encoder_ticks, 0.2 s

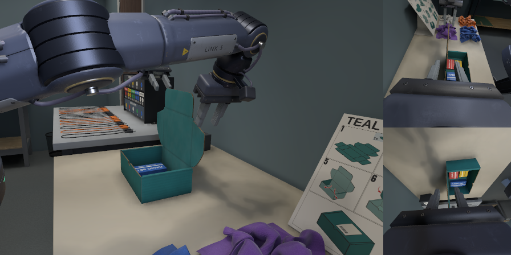R joints 20 62 62 39 -42 93 -75, 645 -180 230, -1 50 -87, -100 -1 1, 36. L joints -6 56 -33 40 64 98 78, 645 124 291, 0 -85 -53, -100 0 1, 36. Torso joints 509. Base. Camera 321 -686 350, 47 85 -23, 88 -47 4
2277,2759,2756,2495,1568,3110,1190,36,1984,2688,1673,2503,2772,3163,2933,36,509,0,0,2048

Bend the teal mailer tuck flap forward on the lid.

2280,2765,2773,2495,1552,3114,1194,36,1984,2688,1673,2504,2772,3162,2932,36,510,0,0,2048
